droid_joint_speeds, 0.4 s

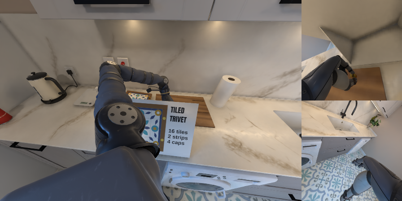R joints 13 63 27 121 69 -103 17, 426 -439 277, 0 0 -100, 100 0 0, 96, tips 15 -12 123, 21 106 124, 4 106 125, -13 107 122, -28 104 102. L joints 72 90 -95 96 127 -69 -101, 357 439 55, 0 0 -100, 4 100 0, 3, tips 15 -33 124, 16 -58 126, 7 -43 70, -10 -40 62, -21 -39 56. Torso joints 821. Base. Head 66 43. Camera 85 75 597, 30 67 -68, 91 -41 0

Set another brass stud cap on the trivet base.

[0.00, 0.00, -0.01, -0.01, 0.00, 0.01, 0.00, 0.00, 0.000, 0.000, 0.000, 0.000, 0.000, 0.000, 0.000, 0.000, 0.000, 0.000, 0.000, 0.000, 0.000, 0.000, 0.000, -0.07, 0.38, 0.01, -0.04, 0.04, -0.34, -0.53, 1.00, 0.000, 0.000, 0.000, -0.001, 0.003, 0.002, 0.000, 0.000, -0.007, 0.000, -0.002, -0.008, -0.001, 0.001, -0.005, 0.000, 0.000, 0.000, 0.000, 0.00, 0.00]
